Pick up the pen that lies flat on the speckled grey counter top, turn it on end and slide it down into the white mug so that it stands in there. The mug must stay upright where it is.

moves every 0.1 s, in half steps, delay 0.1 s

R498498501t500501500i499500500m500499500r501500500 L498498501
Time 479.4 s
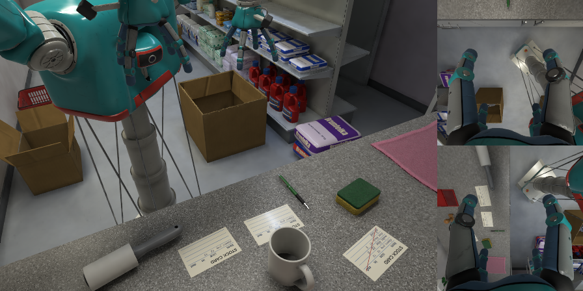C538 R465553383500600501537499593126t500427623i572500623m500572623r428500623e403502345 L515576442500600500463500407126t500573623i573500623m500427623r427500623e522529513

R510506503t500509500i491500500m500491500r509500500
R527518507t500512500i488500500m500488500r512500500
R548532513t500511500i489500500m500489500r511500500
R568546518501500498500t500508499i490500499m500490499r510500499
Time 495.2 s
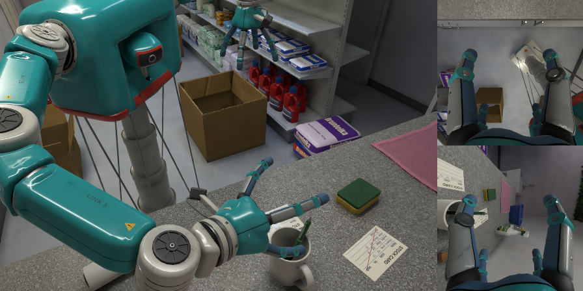C538 R520592327575526561560434455126t500427623i573500623m500573623r427500623e420561330 L515576441500600500463500407126t500573623i573500623m500427623r427500623e522529513

hold
R498496501
done
